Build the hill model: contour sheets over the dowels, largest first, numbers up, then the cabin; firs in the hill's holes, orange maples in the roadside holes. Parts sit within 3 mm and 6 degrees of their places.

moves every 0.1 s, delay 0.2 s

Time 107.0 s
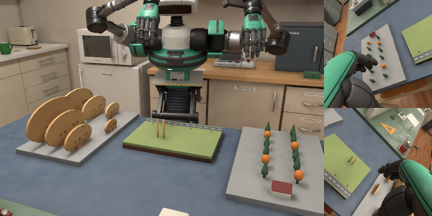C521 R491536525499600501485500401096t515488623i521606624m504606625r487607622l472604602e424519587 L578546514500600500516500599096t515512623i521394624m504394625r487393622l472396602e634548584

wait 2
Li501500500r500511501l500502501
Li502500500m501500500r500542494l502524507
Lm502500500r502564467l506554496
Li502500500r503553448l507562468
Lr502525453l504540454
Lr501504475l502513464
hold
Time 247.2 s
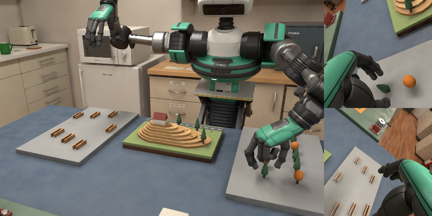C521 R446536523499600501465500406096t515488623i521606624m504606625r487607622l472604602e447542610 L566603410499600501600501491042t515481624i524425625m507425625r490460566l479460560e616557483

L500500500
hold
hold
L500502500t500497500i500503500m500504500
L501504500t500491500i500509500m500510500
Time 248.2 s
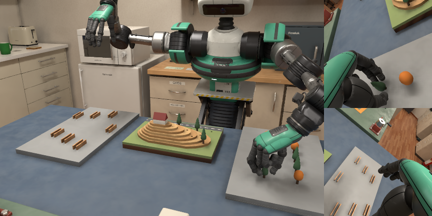C521 R446536523499600501465500406096t515488623i521606624m504606625r487607622l472604602e447542610 L566606410500600499600500491015t515469624i524438625m507439625r490460566l479460560e617560483

L500498500i500501499m500502499
L500491500t501492498i499503499m499502498r500500499l500500499
L499483502500501500500t501487495i499504498m499504497r500500497l500500497
L494477508500503500500t501486495i499505498m499505498l501500497
L486475515500505500500t501490497i499506498r500500497
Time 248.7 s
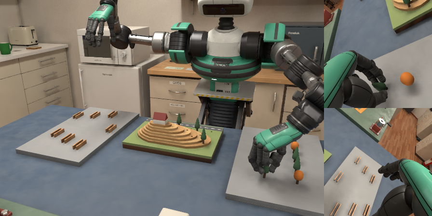C521 R446536523499600501465500406096t515488623i521606624m504606625r487607622l472604602e447542610 L566603410500600499600500490010t515466624i524440625m506440625r490460565l479460559e618559483

L476481526501508500500t501493499i499505499m500504499r500500497l501499498e508502500
L468488535501511500500l500500498
L464491539500512500500t501492498r500500497l500500498
L464491539500513501500t501490497i499506498m500505498r500500497l500500498
L464491539501513501500t501488496i499507498l500499498
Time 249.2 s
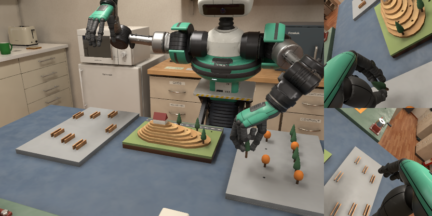C521 R446536523499600501465500406096t515488623i521606624m504606625r487607622l472604602e447542610 L552593425500600499597500474010t515466624i523441625m506441625r490460561l479460555e621561483

L464491539501512500500t500490497i499506498r500499497l500499498
L464491539501512500500t500492497i499505498m500503498l500499498
L464491539501513501500l500499498e481498501
L464491539501513501500r500499499
L464491539500512500500m500504499
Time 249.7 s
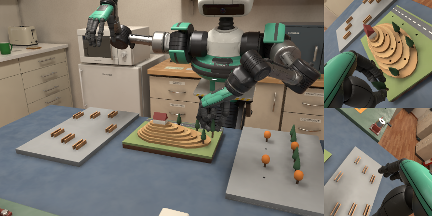C521 R446536523499600501465500406096t515488623i521606624m504606625r487607622l472604602e447542610 L532589447499600500587500452010t515466624i524441625m506441625r490459557l478459552e613562484

L464491539500512500500
L464491538500512500500r499498499
L466494536500512501500
L471499532501510501500
L483507519501506500500
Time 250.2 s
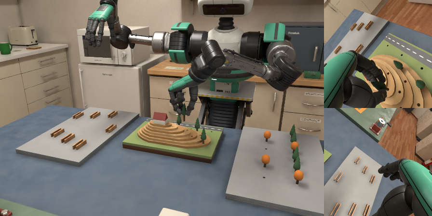C521 R446536523499600501465500406096t515488623i521606624m504606625r487607622l472604602e447542610 L513584468499600500574500433010t515466624i523441625m506441625r490457556l478458551e598561487

L494513506500502500500
L500511500
L501505500
hold
hold
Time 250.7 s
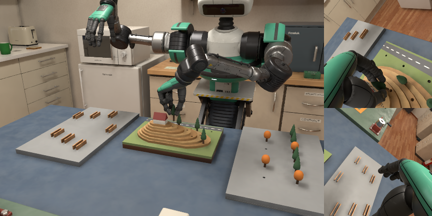C521 R446536522499600501465500406096t515488623i521606624m504606625r487607622l472604602e447542610 L508589473499600500570501429010t515466624i523441625m506441625r490457556l478458551e594563488

hold
hold
L501500499
L500502499501500500500
L500504499502501500500
L500505499
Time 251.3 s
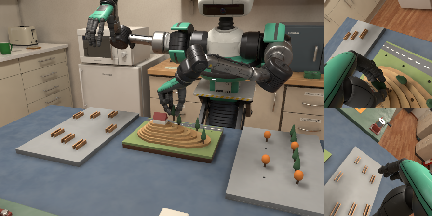C521 R446536523499600501465500406096t515488623i521606624m504606625r487607622l472604602e447542610 L508589473499600501570501429010t515466624i523441625m506441625r490457556l478458551e594563489

L500505499501500499500
L500504500
L500504501
L500504500
L500504500e503499499
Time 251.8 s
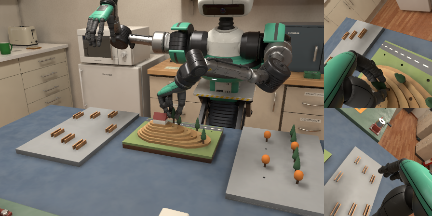C521 R446536523499600501465500406096t515488623i521606624m504606625r487607622l472604602e447542610 L508592472500600503570502428010t515466624i523441625m506441625r490457556l478458551e593563489

L500504500
L501503500
hold
hold
L500500500
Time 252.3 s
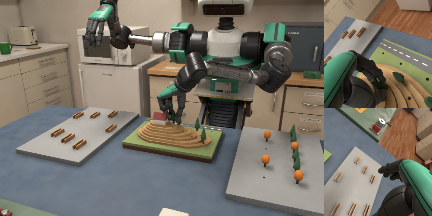C521 R446536523499600501465500406096t515488623i521606624m504606625r487607622l472604602e447542610 L508594472500600503570502428010t515466624i523441625m506441625r490457556l478458551e594564489

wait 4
L500501500
hold
hold
Lt500494498i499504499m500503499
Lt500498500i500501500m500501500
Lt500501500i500499500m500499500
Lt500501500i500499500m500498500
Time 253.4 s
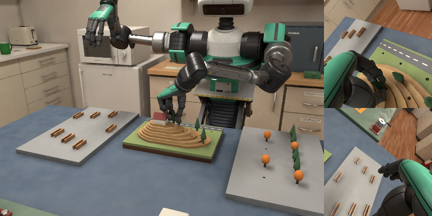C521 R446536523499600501465500406096t515488623i521606624m504606625r487607622l472604602e447542610 L508594472500600503570502428010t515466624i523441625m506441625r490457556l478458551e594564489

Lt500502500i500498500m500498500
Lt500502500i500497500m500497500
Lt500506500i500494500m500494500r500501501l500501501
Lt501511500i500489500m500488500r500501502l500500503
Lt501512500i500488500m500488500r500502506l500501504
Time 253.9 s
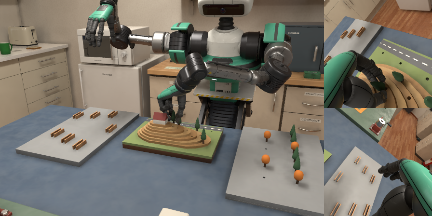C521 R446536523499600501465500406096t515488623i521606624m504606625r487607622l472604602e447542610 L508594472500600503570502428016t514469624i524438625m506438625r490457556l478458551e594564489

Lr500501504l501502506
Lr501503504
Lr500502504l501500502
L500498500l500500502
L500490500r500500502l500500502
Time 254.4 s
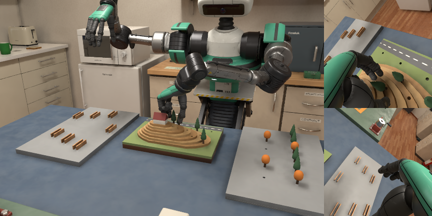C521 R446536523499600501465500406096t515488623i521606624m504606625r487607622l472604602e447542610 L508594472500600503570502428041t515481624i524425625m506425625r490460562l478461557e594564489

L500481500r500499501
L502472500r500499501
L506468498500498500500r500499501
L521477489499494500500r500499501
L538491481500489500500
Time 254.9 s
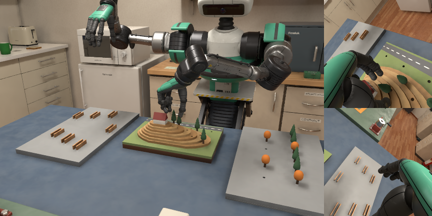C521 R446536523499600501465500406096t515488623i521606624m504606625r487607622l472604602e447542610 L509585472500600503570502429042t515482624i524425625m506425625r490460565l478461559e594559488

L546502477500487500500r500500501
L547507476500487500500e548512493
L546509477500487500500e547509496
L546509478500486499500
L546508478500486499500
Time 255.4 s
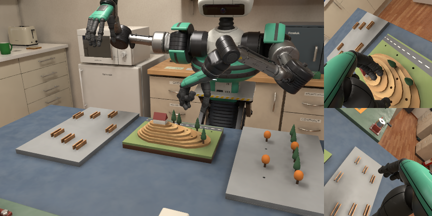C521 R446536522499600501465500406096t515488623i521606624m504606625r487607622l472604602e447542610 L530583461499600502584502445042t515482624i524425625m506425625r490460566l478461560e618564483

L546508477500487500500
L546508477500487500500
L546509477500487499500
L546509478500487499500
L546508478500487500500e534499511
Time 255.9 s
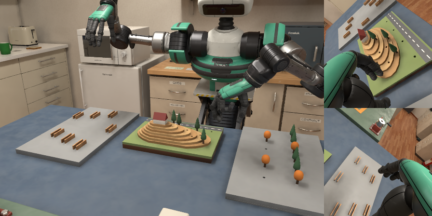C521 R446536523499600501465500406096t515488623i521606624m504606625r487607622l472604602e447542610 L555587448499600501595502469042t515482624i524425625m506425625r490460566l478461560e640569487

L546508477500487500500
L546508477500486499500
L545509477500486499500
L544510478499487500500
L535516483499490500500
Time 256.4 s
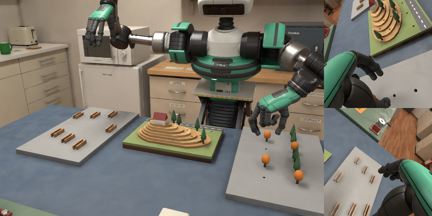C521 R446536523499600501465500406096t515488623i521606624m504606625r487607622l472604602e447542610 L580592436499600501600501494042t515482624i524425625m506425625r490460566l478461560e656568493

L524523489500493499500
L512524494
L503519498
L499511500
hold
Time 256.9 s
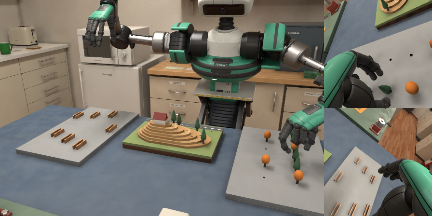C521 R446536523499600501465500406096t515488623i521606624m504606625r487607622l472604602e447542610 L594602429499600501600501508042t515482624i524425625m506425625r490460566l478461560e661570497

hold
hold
hold
L501501501t500498500i500502500m500503500
L501503501t500492500i500508500m500508500
L501504500499500501500t500489500i500511500m500512500
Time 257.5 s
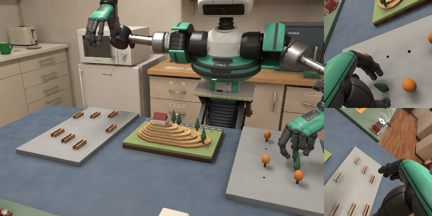C521 R446536523499600501465500406096t515488623i521606624m504606625r487607622l472604602e447542610 L594605429500600500600500508041t515481624i524425625m506425625r490460566l478461560e661571497

L500503500t500489500i500511500m500512500
L500502501t500491500i500511500
Lt500493500i500505500m500505500
Lt500498500i500504500m500504500
L500498500t500502500i500501500m500501500
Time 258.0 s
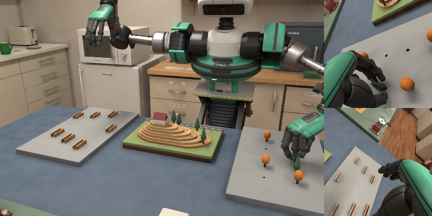C521 R446536523499600501465500406096t515488623i521606624m504606625r487607622l472604602e447542610 L594606429499600499600501508013t515468624i524440625m506439625r490460566l478461560e662571498

L500491500t500497499i499503499m500503499r500500499
L499483501500499500500t501491497i499505498m500504497r500500497l501500497e501492498
L492478505500496500500m500504498e502490498
L482476510500493500500t501491498i499505499m500504498r500500497
L469483517500488500500t500492498r500500497l501500498
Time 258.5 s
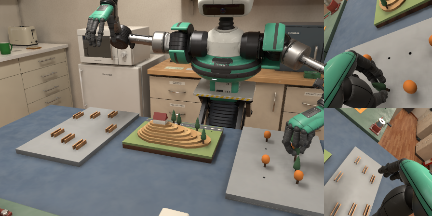C521 R446536523499600501465500406096t515488623i521606624m504606625r487607622l472604602e447542610 L593600430499600499599501510010t515467624i523442625m506441625r490460564l479461557e662569498

L459490522500484500500r500500497l501500498
L454495525501482500500t500490497i499506498m500505498r500500497l501500498
L453494525500482500500t501489497i499507498m499506498r500500497l500500498
L453494525500482500500t501488496i499507497l500500498
L453494525500482501500t501487496r500499497l500500498
